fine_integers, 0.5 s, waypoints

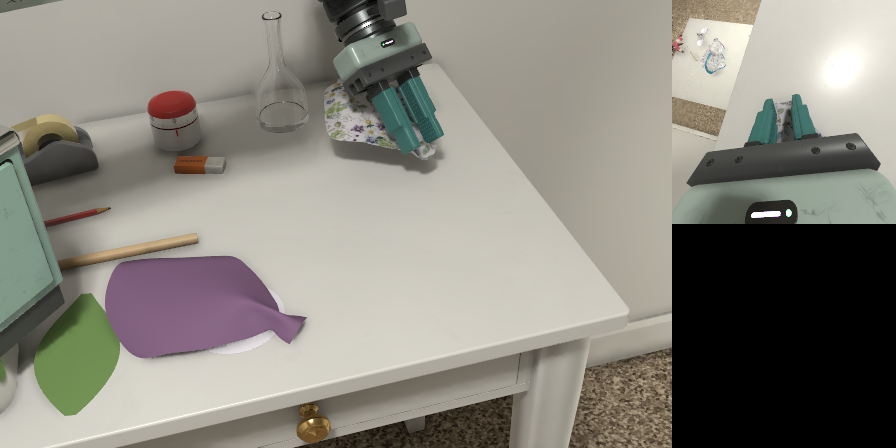R 264 511 820, 63 -27 -73, -39 -92 0, 24. Camera 616 -216 1326, -43 66 -62, 86 51 -5
26410,51061,82034,27374,-5550,10785,2411

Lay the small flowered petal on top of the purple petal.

25827,36321,86846,28487,-2249,11702,2261
